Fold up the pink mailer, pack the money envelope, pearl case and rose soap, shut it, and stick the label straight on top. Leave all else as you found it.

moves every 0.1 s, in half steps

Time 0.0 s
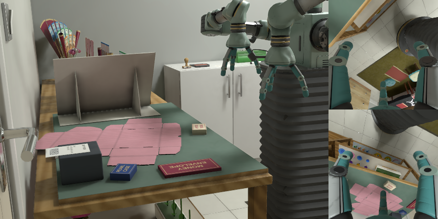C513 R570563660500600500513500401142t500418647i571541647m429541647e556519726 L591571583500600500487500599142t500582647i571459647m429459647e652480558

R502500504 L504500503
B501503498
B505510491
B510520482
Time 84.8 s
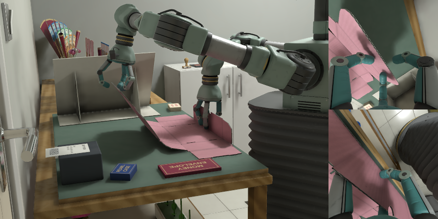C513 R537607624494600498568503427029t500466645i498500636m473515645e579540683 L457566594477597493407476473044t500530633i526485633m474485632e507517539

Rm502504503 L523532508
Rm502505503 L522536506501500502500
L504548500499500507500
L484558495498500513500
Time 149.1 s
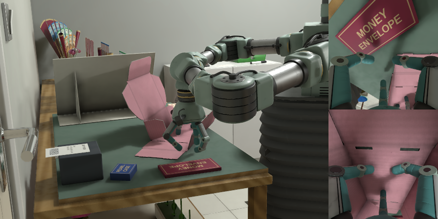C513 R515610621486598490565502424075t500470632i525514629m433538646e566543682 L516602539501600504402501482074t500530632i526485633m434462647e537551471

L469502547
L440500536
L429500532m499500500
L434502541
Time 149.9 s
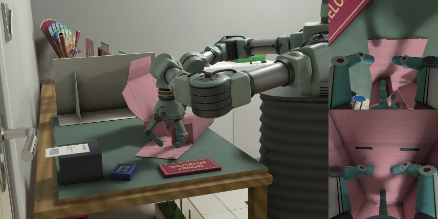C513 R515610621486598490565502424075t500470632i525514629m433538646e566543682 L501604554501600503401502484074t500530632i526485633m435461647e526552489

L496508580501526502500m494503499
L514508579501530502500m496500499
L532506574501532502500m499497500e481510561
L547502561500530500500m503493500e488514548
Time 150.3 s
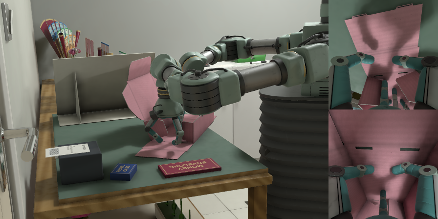C513 R515610621486598490565501424075t500470632i525514629m433538646e566543682 L501605569501600503400501500076t500530632i526485633m431465646e521553500

L555500545500526500500m506491500
L544498526500518500500m507491500
Lm506495500
Lm502501500
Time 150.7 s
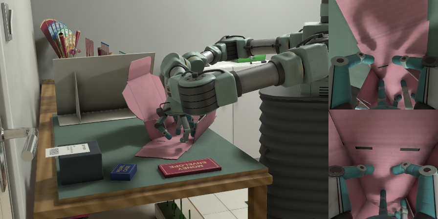C513 R515610621486599490565502424075t500470632i525514629m433538646e566543682 L508605575501600504401501512074t500530632i526485633m438458647e521554504

Lm497504499
Lm493507499
L502500499m490507498
Lm489505498
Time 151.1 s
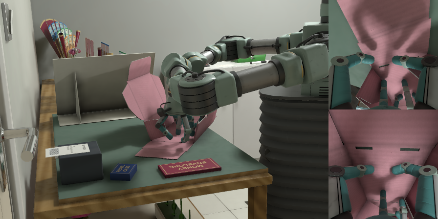C513 R515610621486599490565502424075t500470632i525514629m433538646e566543682 L509605575501600504401501513074t500530632i526485633m432466646e521554504

Lm492500499
Lm499494500
L500498500m506490501
L497500499m511493502
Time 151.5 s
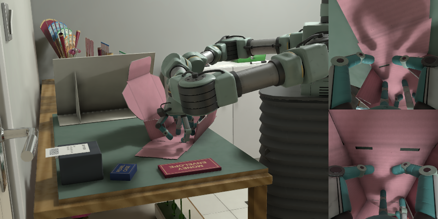C513 R515610621486599490565502424075t500470632i525514629m433538646e566543682 L509606574501600503401501513078t500530632i526485633m428462646e521555504

Lm513494502
Lm512495501
Lm508498500
Lm503501499
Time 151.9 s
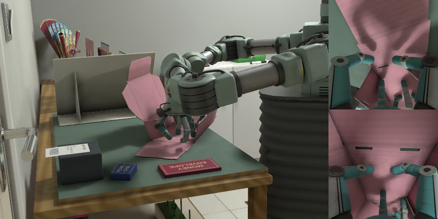C513 R515610621486599490565501424075t500470632i525514629m433538646e566543682 L508606574501600504401501512073t500530632i526485633m440458647e521555504

Lm496504499
Lm489506498
Lm486505498
Lm488505498
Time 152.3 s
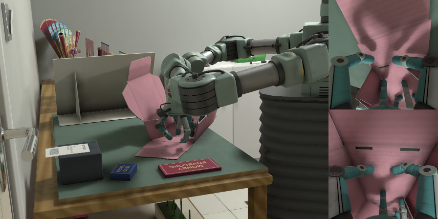C513 R515610621486598490565502424075t500470632i525514629m433538646e566543682 L508606574502600503401501513075t500530632i526485633m432465646e521555504

Lm493501499
Lm500495501
L488498495500496500500m507491502
L468498483500488500500m512493503
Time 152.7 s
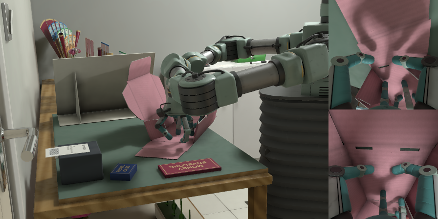C513 R515610621486599490565502424075t500470632i525514629m433538646e566543682 L508606574501600503401501512078t500530632i526485633m428463646e521555504

L451498465500478500500m513494502
L449498446500470500500m509494500
L462498427499466498500m503498499
L479498416499464498500m497503499
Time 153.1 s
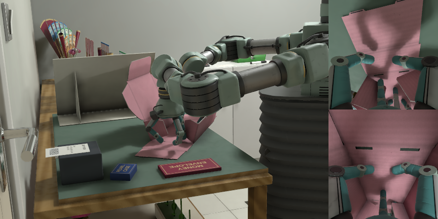C513 R515610621486599490565501424075t500470632i525514629m433538646e566543682 L500606567501600504400501498073t500530632i526485633m440456647e522554499

L482490414499468498500m494505499
L473474421500476500500
L467468440500486500500m497502500
L474474466
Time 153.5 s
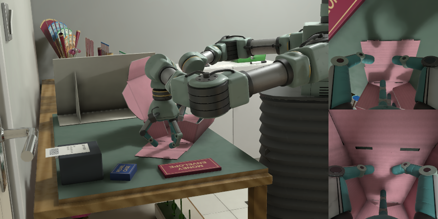C513 R515610621486598490565502424075t500470632i525514629m433538646e566543682 L496603554501600504402502483074t500530632i526485633m435461647e526552489

L488486486
hold
L500498500498500501500
hold
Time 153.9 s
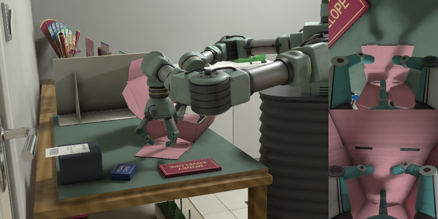C513 R515610621486599490565502424075t500470632i525514629m433538646e566543682 L495601552501600504402502482075t500530632i526485633m434461647e526551488

hold
R501484493 L502500499503524501500t500503503m503502500
R497450481 L502502495504546503500t500504503m510506500
R488418457m501500500 L501502490506564503500
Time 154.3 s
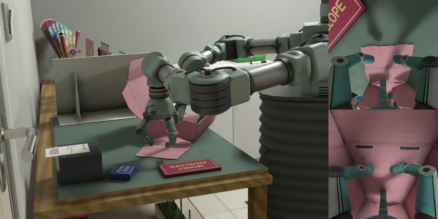C513 R514608620487599491565502424073t500470632i526514632m436537647e565542681 L494602552501600504400502492073t500532635i526485633m438464647e526550487

R479396434 L503500489507570505500m509505500
R476398415m497501499 L503500489509574504500t500501500m509506500
R472412408 L503502489506574503500m509506500
R469442403 L501504490506574503500t500503505m509506500
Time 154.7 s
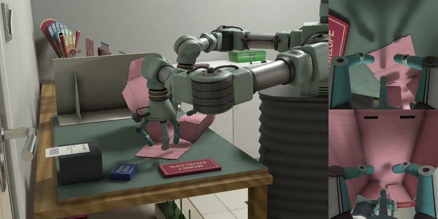C513 R510592608486599491565503424075t500470632i526515633m435538647e559532670 L494603550501600508405499532065t500534635i526485633m450471647e528549484

R467476404 L500502491506572503500t500505506m510505500
R469520407 L500502491507572505500m510505499
R472554412 L501502493506568503500m510506495
R475584418 L503500496506550503500m510506490
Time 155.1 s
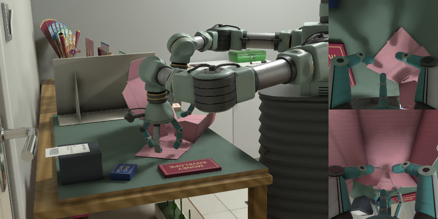C513 R504592592487599491565502424075t500470632i526515633m434538647e553532655 L494603548503599511426495567059t500539641i526485633m462478645e529547482

R477592426 L504498498503528501500m511507487
R484570447 Lt500496498i497501499m502501501
R493538472 Lt500489494i491505495m507504502
Lt500496495i500499500m503502496
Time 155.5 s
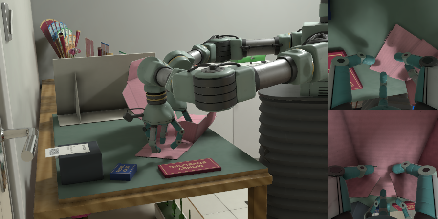C513 R501605582487599492565502424075t500470632i526515633m434538647e551540644 L494604548504599512435494576048t500534639i523487631m470483640e529547481

Lt500498494i503498501m501500494
Lt500499496m498499495
L501498502t500498498i500501500m499499500
R503502501 L501510502t500495499i492505496m508505497
